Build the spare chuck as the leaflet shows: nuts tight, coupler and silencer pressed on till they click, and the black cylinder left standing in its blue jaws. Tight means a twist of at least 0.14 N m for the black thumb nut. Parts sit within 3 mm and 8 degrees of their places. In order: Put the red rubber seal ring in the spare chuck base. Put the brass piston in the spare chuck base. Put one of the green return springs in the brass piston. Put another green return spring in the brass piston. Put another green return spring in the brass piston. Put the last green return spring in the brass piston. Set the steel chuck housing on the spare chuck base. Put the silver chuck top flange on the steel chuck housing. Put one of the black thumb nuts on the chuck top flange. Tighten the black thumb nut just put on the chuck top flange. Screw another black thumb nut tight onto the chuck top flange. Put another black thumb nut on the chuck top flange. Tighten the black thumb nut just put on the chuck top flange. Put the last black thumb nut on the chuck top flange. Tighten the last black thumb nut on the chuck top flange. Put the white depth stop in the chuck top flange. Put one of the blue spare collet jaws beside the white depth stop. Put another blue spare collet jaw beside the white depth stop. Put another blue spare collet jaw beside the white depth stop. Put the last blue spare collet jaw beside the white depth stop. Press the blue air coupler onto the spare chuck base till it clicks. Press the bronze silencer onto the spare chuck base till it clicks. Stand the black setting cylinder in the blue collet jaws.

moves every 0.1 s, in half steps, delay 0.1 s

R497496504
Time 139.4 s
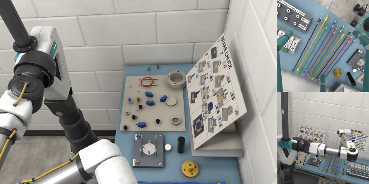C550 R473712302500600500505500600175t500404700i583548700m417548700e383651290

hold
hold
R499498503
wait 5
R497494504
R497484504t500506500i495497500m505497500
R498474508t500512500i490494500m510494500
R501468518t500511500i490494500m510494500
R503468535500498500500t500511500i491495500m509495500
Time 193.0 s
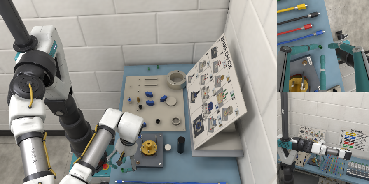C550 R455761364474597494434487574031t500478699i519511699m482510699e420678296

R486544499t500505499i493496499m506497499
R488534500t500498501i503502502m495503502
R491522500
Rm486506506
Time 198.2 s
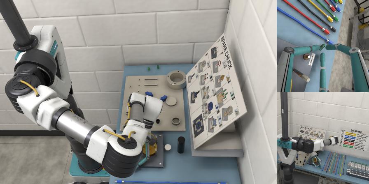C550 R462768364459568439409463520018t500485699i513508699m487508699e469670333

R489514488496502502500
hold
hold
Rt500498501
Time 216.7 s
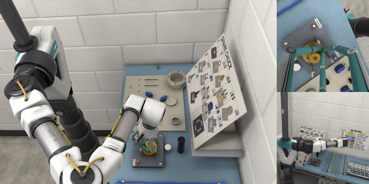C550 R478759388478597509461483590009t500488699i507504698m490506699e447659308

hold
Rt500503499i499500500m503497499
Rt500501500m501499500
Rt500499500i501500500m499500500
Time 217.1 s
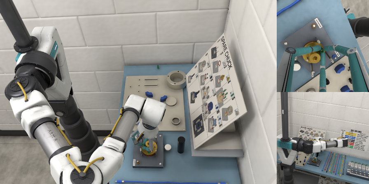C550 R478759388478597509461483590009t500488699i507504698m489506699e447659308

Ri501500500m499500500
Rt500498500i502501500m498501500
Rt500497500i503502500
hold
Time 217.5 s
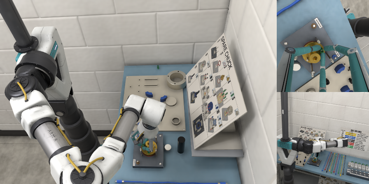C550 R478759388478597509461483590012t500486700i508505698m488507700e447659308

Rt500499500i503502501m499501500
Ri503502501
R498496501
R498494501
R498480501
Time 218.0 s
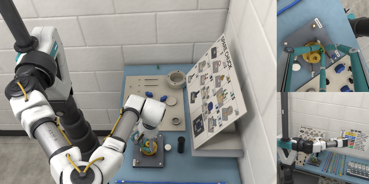C550 R478759388478597509461483590019t500484700i513507699m486508700e447659308

R497468504
R497458504
R497458504
R497470504i501501500
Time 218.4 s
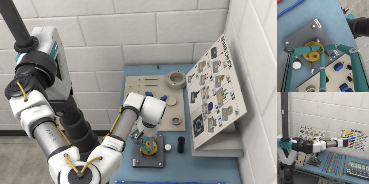C550 R478755388478597509461483590019t500484700i513508699m486508700e446658308

hold
R498494501
hold
hold
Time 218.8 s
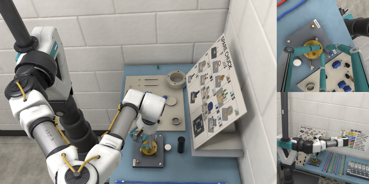C550 R478751388478597509461483590020t500484700i514508699m486508700e445656307

R498484505
R500468512
R504458532
R506460556501502497500
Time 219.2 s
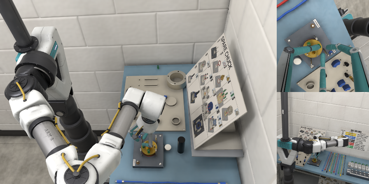C550 R478748388478597509461483590020t500484700i514508699m486508700e446656307

R510476586500504496500e553486544
R512490610501506493500e570492562
R515502628500508491500e580496575
R515508636501510490500e582504583
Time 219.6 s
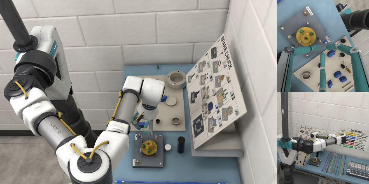C550 R480745403481598509462484591020t500484700i514509699m486508700e454653314

R516510637500512488500
R514508638502512487500
R514508638501512486500
R514508638503514485500
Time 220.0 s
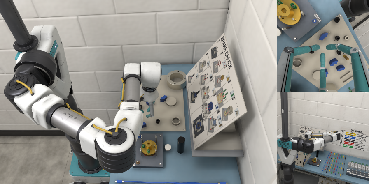C550 R484746426488599510468487594020t500484700i514509699m486508700e468654330

R516508637503514485500e555510605
R516508637503514485500
R516508637503514485500
R514508638503514485500
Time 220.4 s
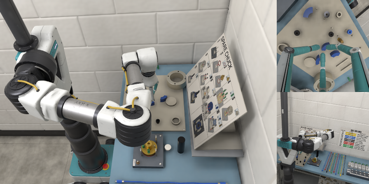C550 R487748449497599511474488596020t500484700i514509699m486508700e479656349

R514508638505514484500
R514508638505514484500
R514510638505514484500e516516621
R516508637505514484500
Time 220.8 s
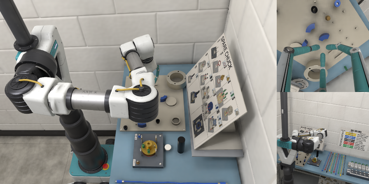C550 R491750472506599513481489598020t500484700i514509699m486508700e484659370

R516510637504512486500
R516510637504512486500
R516510637504510486500
R515510636505510488500e479518625
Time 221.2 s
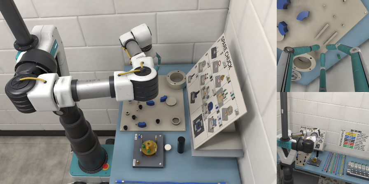C550 R495752495515598513488488599020t500484700i514509699m486508700e485662393

R515514624503508489500e474520615
R514520606502506492500e471520602
R512528573503504494500e477526571
R511530544503502496500e484522538
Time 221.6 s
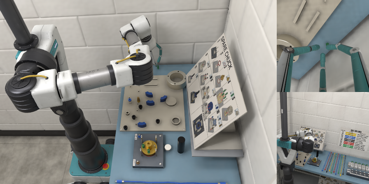C550 R498755515520597514491488599020t500484700i514509699m486508700e481665413

R506522519
hold
hold
hold
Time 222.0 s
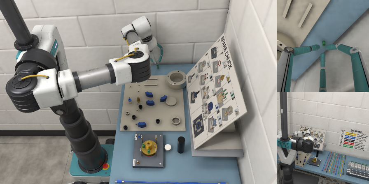C550 R499758519521597514492487599020t500484700i514509699m486508700e479668419

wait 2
R496498497
hold
R496498497
hold
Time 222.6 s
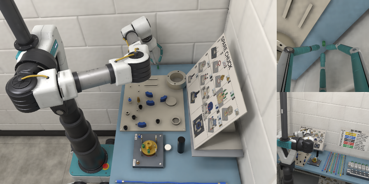C550 R499758519521597515492487599020t500484700i514509699m486508700e479668419

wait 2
R502508504500504500500
R504518507500508500500
R507534512500512500500
R508544514500516500500
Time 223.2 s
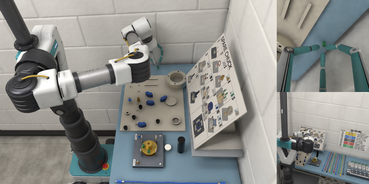C550 R500760519522597514495487599020t500484700i514509699m486508700e479669419

R508542511500514500500
R507534508499512498500
R504520503
hold
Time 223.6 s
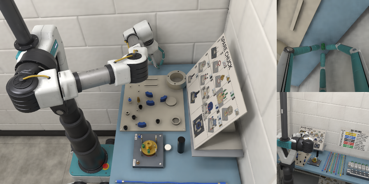C550 R501767521523597512502487599020t500484700i514509699m486508700e477674423

hold
hold
Rt500503500i498499500m504498499
Rt500505500i497498500m505497499
R498498501t500505500i497498501
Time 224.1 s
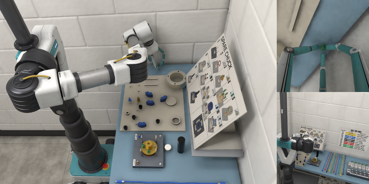C550 R501768521523597511503487599018t500485700i514508699m487507700e476675424

Rt500503500i497498500m502499500
Rt500502499i497498499m502499499
Rt500504498i495496497m504498498
R497496499t500505498i495496497m505497498
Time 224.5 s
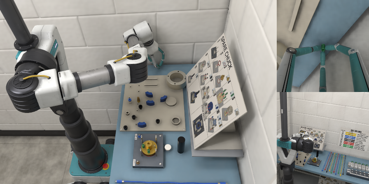C550 R501768521523597511503487599011t500488700i511507700m491505699e476675424

R496484497i495496498m504498499
R497468490m503499500
R495456473500498500500m502499500
R493452449501496502500e527464442
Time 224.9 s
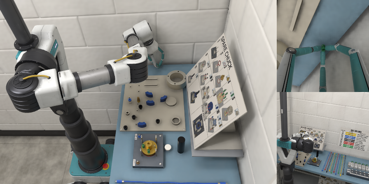C550 R501766521523597512503487599008t500489699i511507699m493504698e477674423

R489460417501490502500e536462407
R486470391499486503500
R484478374498480501500
R483482368496476502500
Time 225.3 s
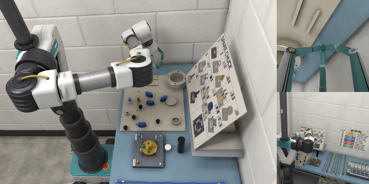C550 R500760509522597513498487599008t500489699i511507699m493504699e482668410

R482484366496472502500t500504499i496495498m503499499
R482484366497470504500e509470361
R482484366497470504500e499468357
R482484366499468503500e491466362
